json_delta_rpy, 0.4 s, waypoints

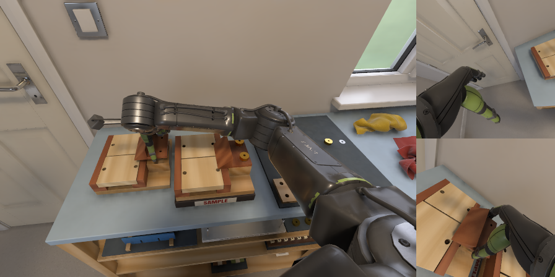R 546 -77 97, 2 -2 -100, 94 -34 2, 95, tips 16 -8 124, 24 102 125, 7 102 126, -10 43 56, -22 42 51. L 479 331 317, 0 -1 -100, -100 0 0, 96, tips 15 12 123, 21 -106 124, 4 -106 125, -13 -107 122, -28 -104 102. Base. Camera 97 -35 517, 65 -33 -69, -45 -89 0

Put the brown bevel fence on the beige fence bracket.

{"right": {"position": {"x": -0.4, "y": -0.2, "z": -2.9}, "rotation": {"roll": 0.0, "pitch": 0.0, "yaw": -0.1}, "grip": 0.83, "thumb": {"thumb_x": 1.1, "thumb_y": 25.2, "thumb_z": 2.9}, "index": {"index_x": -0.9, "index_y": -12.6, "index_z": 2.4}, "middle": {"middle_x": 0.0, "middle_y": -11.9, "middle_z": 0.8}, "ring": {"ring_x": -0.2, "ring_y": -0.6, "ring_z": -0.2}, "little": {"little_x": 0.4, "little_y": 0.0, "little_z": -0.1}}, "left": {"position": {"x": -0.1, "y": -0.3, "z": 0.2}, "thumb": {"thumb_x": -0.4, "thumb_y": -0.6, "thumb_z": 0.1}}}
